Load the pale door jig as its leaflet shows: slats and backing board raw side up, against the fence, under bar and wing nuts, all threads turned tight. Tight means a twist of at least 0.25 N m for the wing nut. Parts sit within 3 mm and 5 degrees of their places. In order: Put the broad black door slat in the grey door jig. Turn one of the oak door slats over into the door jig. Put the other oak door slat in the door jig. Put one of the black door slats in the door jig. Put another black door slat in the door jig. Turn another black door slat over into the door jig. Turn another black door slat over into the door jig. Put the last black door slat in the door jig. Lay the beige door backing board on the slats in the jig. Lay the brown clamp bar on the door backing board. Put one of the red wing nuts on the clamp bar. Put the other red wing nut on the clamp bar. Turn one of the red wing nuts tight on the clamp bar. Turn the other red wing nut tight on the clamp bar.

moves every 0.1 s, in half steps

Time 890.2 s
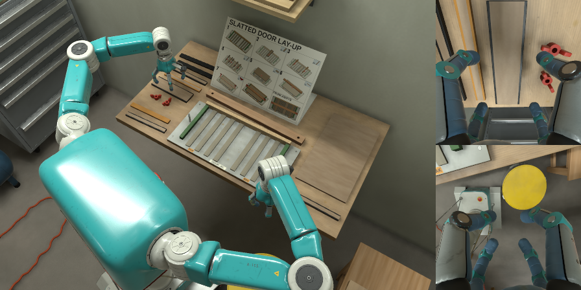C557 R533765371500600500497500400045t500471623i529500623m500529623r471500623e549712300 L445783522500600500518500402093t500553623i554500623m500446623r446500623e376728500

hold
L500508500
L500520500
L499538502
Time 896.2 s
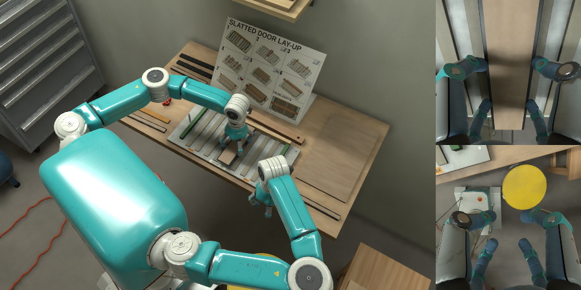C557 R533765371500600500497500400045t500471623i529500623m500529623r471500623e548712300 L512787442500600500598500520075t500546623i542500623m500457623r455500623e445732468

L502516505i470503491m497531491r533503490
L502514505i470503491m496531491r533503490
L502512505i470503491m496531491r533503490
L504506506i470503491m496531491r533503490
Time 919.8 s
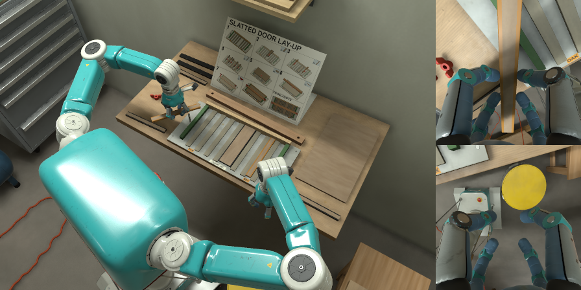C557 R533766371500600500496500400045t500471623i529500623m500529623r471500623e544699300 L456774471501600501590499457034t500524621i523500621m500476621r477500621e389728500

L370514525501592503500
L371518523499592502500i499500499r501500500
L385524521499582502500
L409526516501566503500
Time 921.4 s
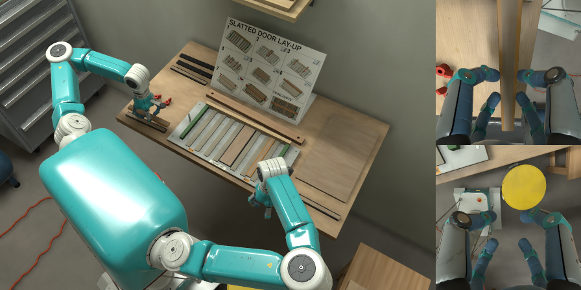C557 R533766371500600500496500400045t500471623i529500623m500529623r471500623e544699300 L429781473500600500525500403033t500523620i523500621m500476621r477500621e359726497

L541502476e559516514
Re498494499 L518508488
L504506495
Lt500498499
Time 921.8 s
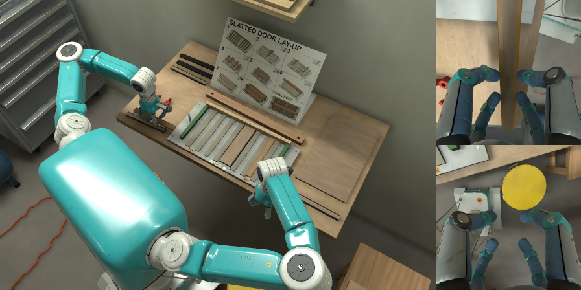C557 R533765371500600500496500400045t500471623i529500623m500529623r471500623e543698300 L433783471500600500526500403033t500523620i523500621m500476621r477500621e367729499

Li498500500m500501499
Lr502500499
hold
hold
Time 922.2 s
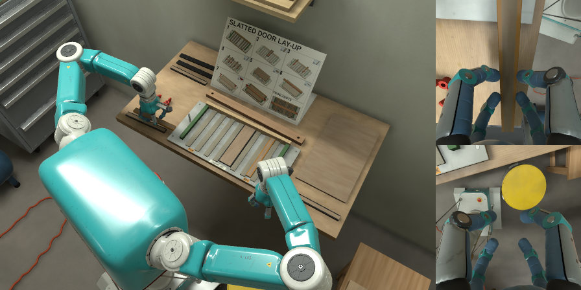C557 R533766371500600500496500400045t500471623i529500623m500529623r471500623e544698300 L433783471500600500526500403033t500523620i523500621m500476620r477500621e367729499

Lr501500500
hold
L504504495
L510516491t500498500
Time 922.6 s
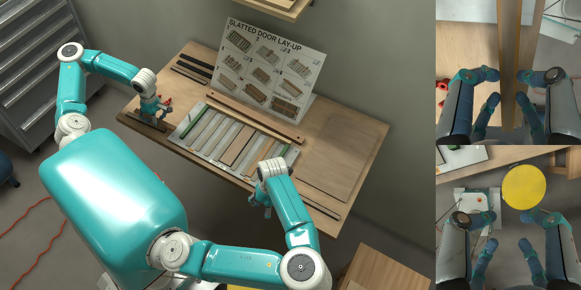C557 R533766371500600500496500400045t500471623i529500623m500529623r471500623e544698300 L434783470500600500526500403033t500523620i523500621m500476620r477500621e367729500

L513532490502502501500i499500499
L513544490t500498499
L508546492501502498500t500498499m500501500
L503540497
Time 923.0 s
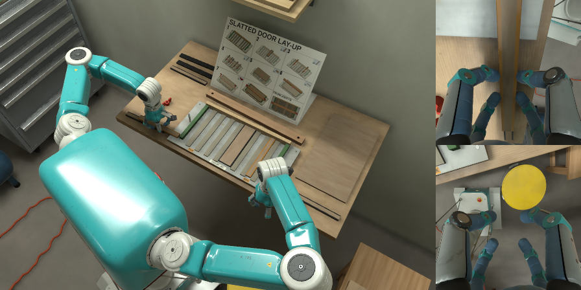C557 R533766371500600500496500400045t500471623i529500623m500529623r471500623e544698300 L436792468500600500524500403032t500522620i523500621m500476620r477500621e371735500

L501526498
L499516497
hold
hold
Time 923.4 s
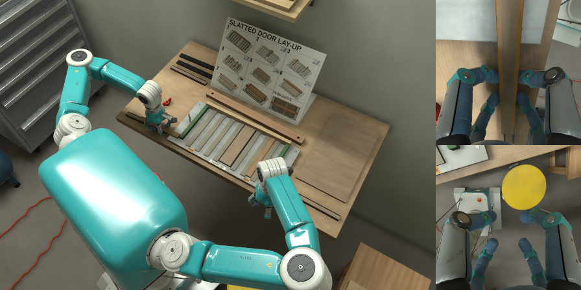C557 R533766371500600500496500400045t500471623i529500623m500529623r471500623e544698300 L437796468501600501524500403032t500522620i522500619m500476621r477500621e371737500

L496494498t500504503i505500504m500497503r497500502
L496478498t500499501i497500501m500506499r506500499
L501452498499498502500t500492498i487500496m500515494r515500494
L503432497500492500500t500486494i479500490m500522489r522500489
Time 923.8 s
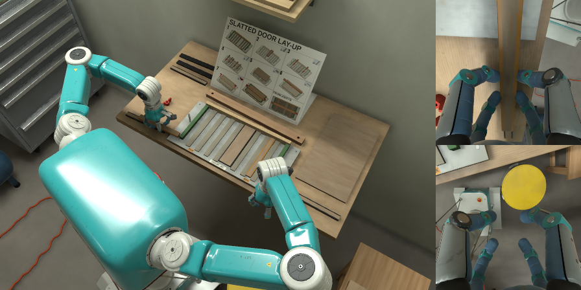C557 R533766371500600500496500400045t500471623i529500623m500529623r471500623e544698300 L437789468500600500526500403029t500522621i521500621m500479621r479500621e372735500

L514434497500478500500i482500492m500519491r519500491
L526446496500460500500
L540462493500442500500
L550472491500430500500
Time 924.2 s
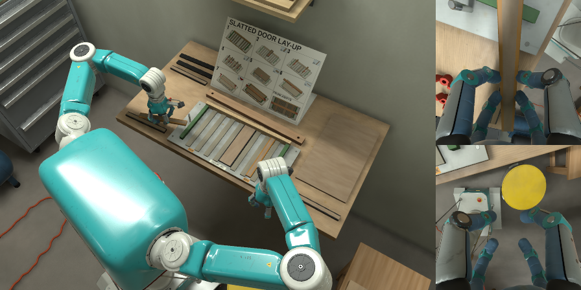C557 R533766371500600500496500400045t500471623i529500623m500529623r471500623e544698300 L443779467500600500557501418028t500521621i520500621m500479621r480500621e378731501

L551478491498424499500
L553478492498422499500
L556478491500422500500e559486495
L561482489500424500500
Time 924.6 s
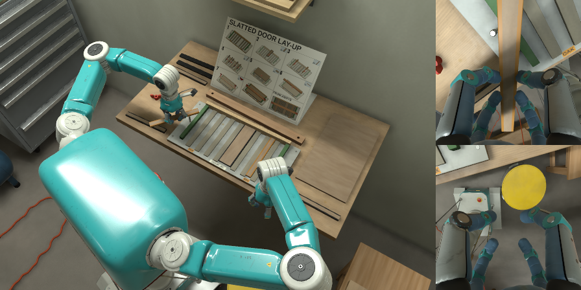C557 R533766371500600500496500400045t500471623i529500623m500529623r471500623e544698300 L456775466499600500593501462028t500521621i520500621m500479621r480500621e391729500

L575494488499428497500
L588506487499432497500
L593520485500442500500
L589530486500452500500
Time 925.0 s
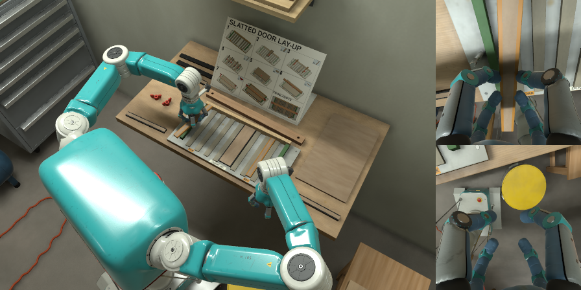C557 R533766371500600500496500400045t500471623i529500623m500529623r471500623e544698300 L475778463499600499600501509028t500521621i520500621m500479621r480500621e408731496

L563540490501468498500
L535544495501484498500
L512536498501494498500
L503522499501498498500
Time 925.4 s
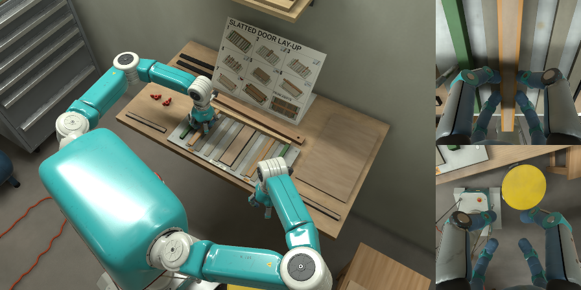C557 R533766371500600500496500400045t500471623i529500623m500529623r471500623e544698300 L482786462500600499598500521028t500521621i520500621m500479621r480500621e416736492

L498510499
Lm499517492r519500491
hold
hold
L501502498
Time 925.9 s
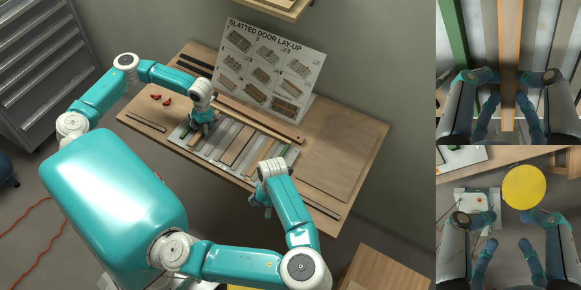C557 R533766371500600500496500400045t500471623i529500623m500529623r471500623e544698300 L482788462500600499598500521028t500521621i520500621m500479621r480500621e416736492

L502508501
L504512502502498501500
L505512504
L506510507
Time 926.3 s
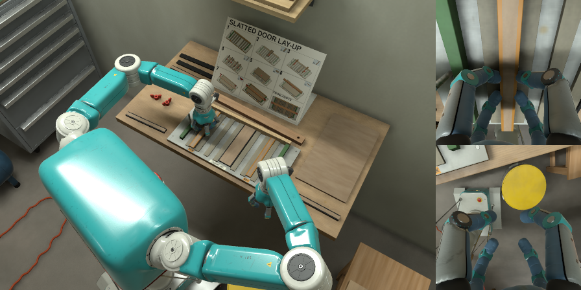C557 R533766371500600500496500400045t500471623i529500623m500529623r471500623e544698300 L483791463500600500598500522028t500521621i520500621m500479621r480500621e417738492

L505504509
L504500506m499517492r519500490
L503498503m499517492
Lm499517492
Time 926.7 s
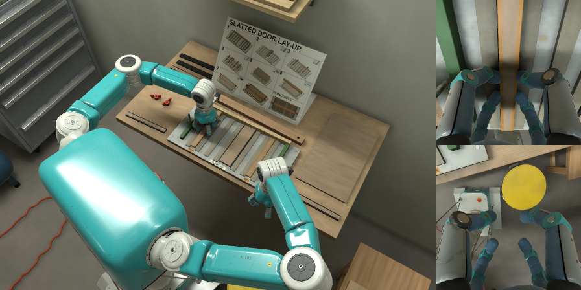C557 R533766371500600500496500400045t500471623i529500623m500529623r471500623e544698300 L484792464500600500598500522028t500521621i520500621m500479621r480500621e417738492

Lm499517492
Lm499517492
Lm499517492
Lm498517492
Lm498517492
L499498502m498517492
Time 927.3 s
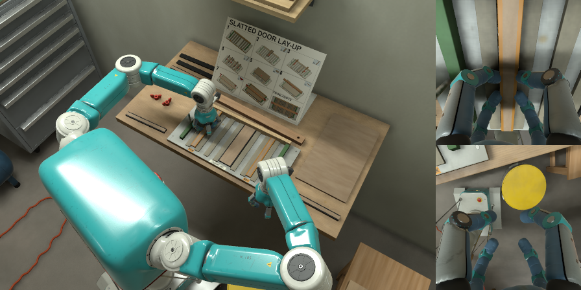C557 R533766371500600500496500400045t500471623i529500623m500529623r471500623e544698300 L484792464500600500598500522028t500521621i520500621m500479621r480500621e417738492

L501498503m498517492
L502496505m498517492
L502496505m498517492
Lm498517492
L502498505m498517492
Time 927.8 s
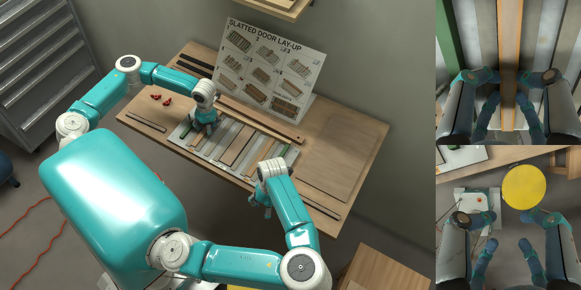C557 R533766371500600500496500400045t500471623i529500623m500529623r471500623e544698300 L484792465500600500598500522028t500521621i520500621m500479621r480500621e417738492

Lm498517492
Lm498517492
Lm498517492
Lt500492497i488500495m498513495r515500493
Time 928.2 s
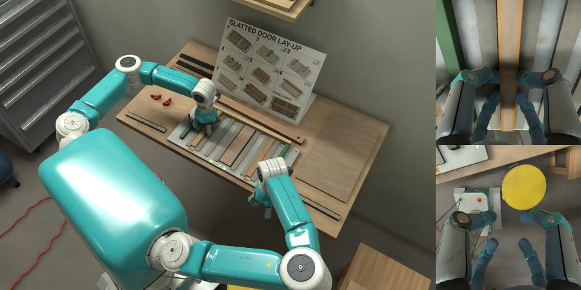C557 R533766371500600500496500400045t500471623i529500623m500529623r471500623e544698300 L484792465500600500598500522028t500521621i520500621m500479621r480500621e417738492

Lt500497499i496500498m499505498r505500498
Lt500501500i501500500m500499500r499500500
L501496503t500502500i502500500m500498500r498500500
Lt500503500i503500500m500498500r497500500
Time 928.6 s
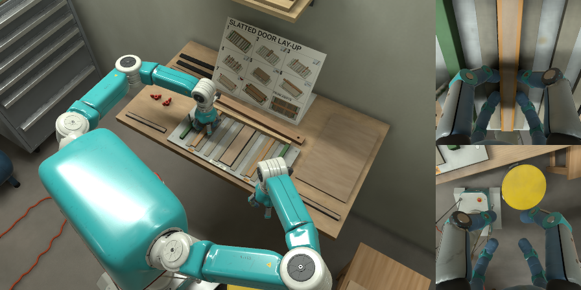C557 R533766371500600500496500400045t500471623i529500623m500529623r471500623e544698300 L484792465500600500598500522032t500523621i522500621m500477622r478500622e417738492

L499496502500500500500t500504500i504500500m500497500r497500500
L498496499t500513501i513500501m500488501r487500501
Lt500513501i513500501m500488501
Lt500509501i510500501r490500501
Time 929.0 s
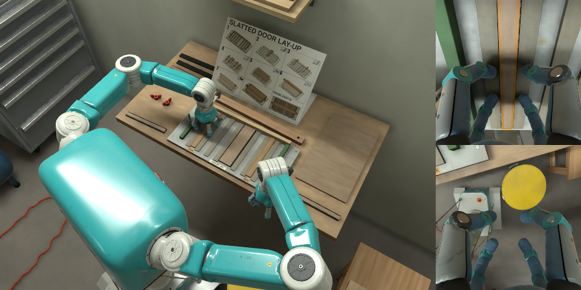C557 R533766371500600500496500400045t500471623i529500623m500529623r471500623e544698300 L484792465500600500598500522052t500534622i532500622m500468622r468500622e417738492

Lt500503501i505500501r495500501
Lt500501501
hold
Lr499500500
hold
Lm500499501r499500500
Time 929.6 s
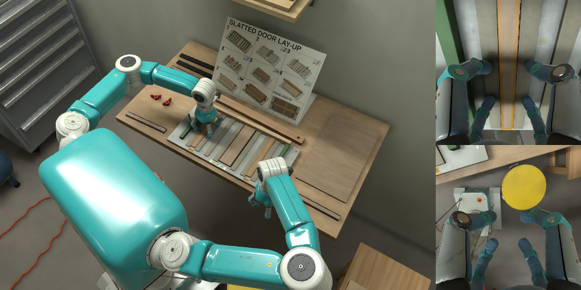C557 R533766371500600500496500400045t500471623i529500623m500529623r471500623e544698300 L484792465500600500598500522060t500537623i537500623m500464623r463500623e417738492

L499496497t500496500i496500500m500503500r504500500
L499490497t500495500m500504500r505500500
L496478498t500495500i496500500m500505500r505500500
L491456501500504500500t500495500i496500500m500504500r505500500
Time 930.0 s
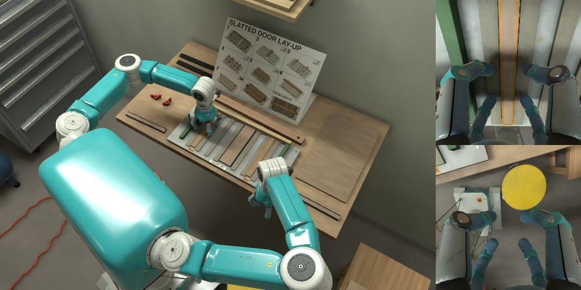C557 R533766371500600500496500400045t500471623i529500623m500529623r471500623e544698300 L484789465500600500598500521051t500532623i533500623m500467623r468500623e417737492

L480436502500512500500t500499500i499500500m500501500r502500500
L451432508500532500500t500493498i490500498m500510498r510500497
L422440515500554500500t500499500i498500500m500502500r501500500
L396458519500570500500t500493498i491500498m500509498r509500498
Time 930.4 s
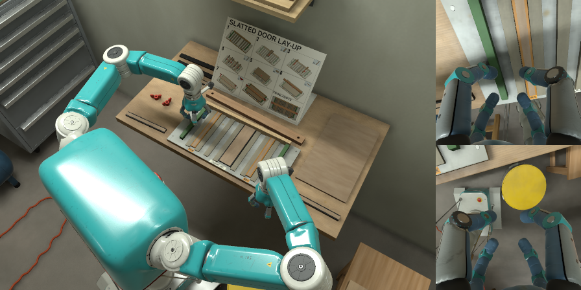C557 R533766371500600500496500400045t500471623i529500623m500529623r471500623e544698300 L475777467500600500600500498041t500527622i527500622m500473622r474500622e409730496

L382474522500580500500t500502501i502500501m500498501r497500501
L374492525501584503500
L374508525501586503500
L370516525499588502500r497500501
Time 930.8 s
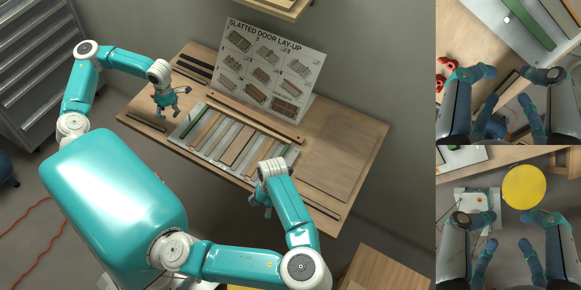C557 R533766371500600500496500400045t500471623i529500623m500529623r471500623e544698300 L448775472500600500580500441044t500529623i528500623m500472623r472500623e382728501

L372518526500588500500
L387522521502578501500
L408526517501566503500
L443524511499542502500
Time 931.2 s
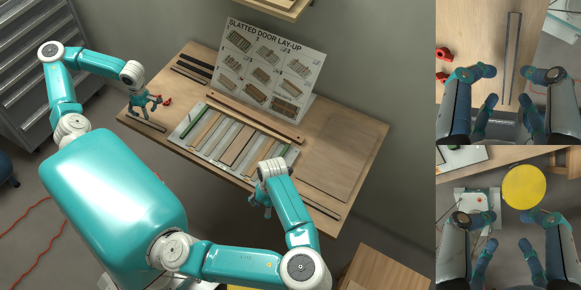C557 R533766371500600500496500400045t500471623i529500623m500529623r471500623e544698300 L424780477500600501534500406045t500529623i529500623m500471623r471500623e354724495

L474518504499520502500
L490510502
hold
hold
hold
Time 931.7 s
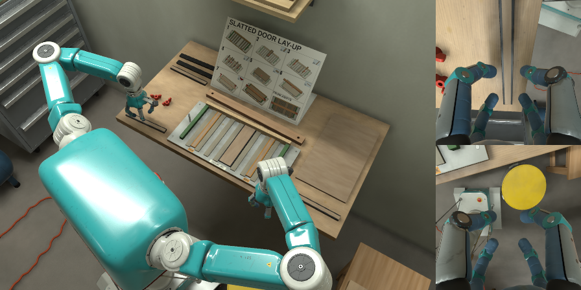C557 R533766371500600500496500400045t500471623i529500623m500529623r471500623e544698300 L420783478500600500526500403045t500529623i529500623m500471623r471500623e350723494

hold
hold
L501498498
hold
L500498500
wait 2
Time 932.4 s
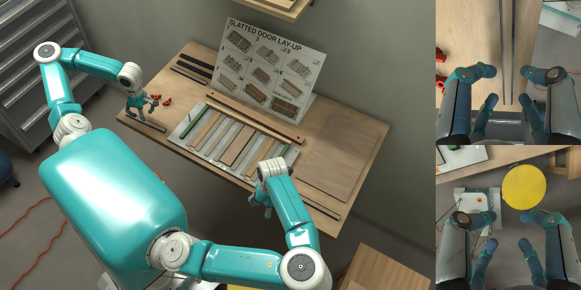C557 R533766371500600500496500400045t500471623i529500623m500529623r471500623e544698300 L420783478500600500526500403045t500529623i529500623m500471623r471500623e350723494

L500508500
L500520500
L500536500
L500548500501500498500
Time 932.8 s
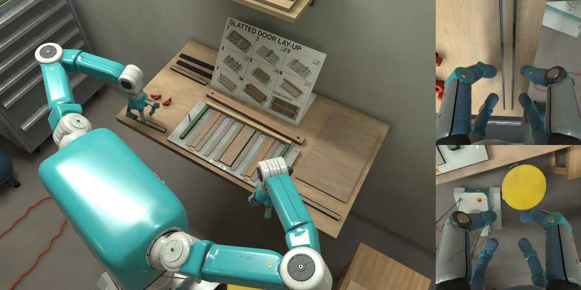C557 R533766371500600500496500400045t500471623i529500623m500529623r471500623e544698300 L420788478500600500526500403045t500529623i529500623m500471623r471500623e351725494

L500548500
L500538500
L500524500
L500514500
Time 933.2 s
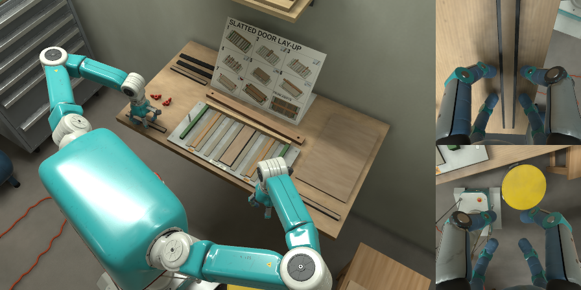C557 R533766371500600500496500400045t500471623i529500623m500529623r471500623e544698300 L421796478500600500526500403045t500529623i529500623m500471623r471500623e351730495

Le504498502
hold
R500498500
hold
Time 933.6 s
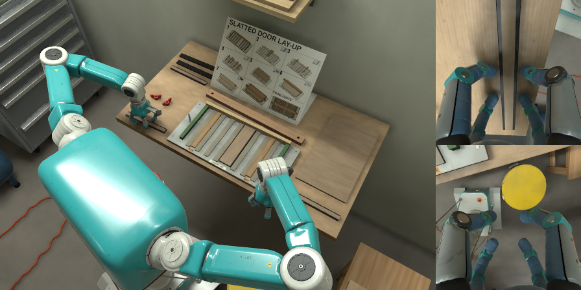C557 R533766371500600500496500400045t500471623i529500623m500529623r471500623e544698300 L421797478500600500526500403044t500529623i529500623m500471623r471500623e352729495

Lt500496500i496500500m500504500r503500500
Lt500489500i489500500m500511500r511500500
Lt500491497i488500496m500512496r512500496
Lt500483492i477500489m500524489r524500489
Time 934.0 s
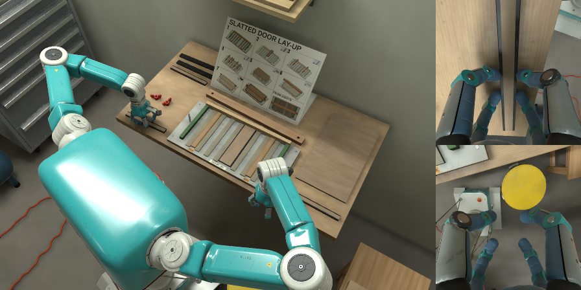C557 R533766371500600500496500400045t500471623i529500623m500529623r471500623e544698300 L421797478500600500526500403030t500522622i521500622m500479622r478500622e352729495

L497500501t500479488i471500482m500529482r529500483
L498490499t500480490i473500485m500527484r527500485
L498476499
L501450498500498500500
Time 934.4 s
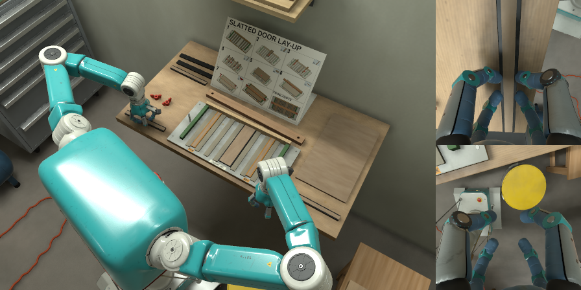C557 R533766371500600500496500400045t500471623i529500623m500529623r471500623e544698300 L421794478500600500526500403026t500520621i519500621m500481621r480500621e351728495

L507432494502494501500
L520432483506478501500
L539442471510460502500
L558458460514442504500
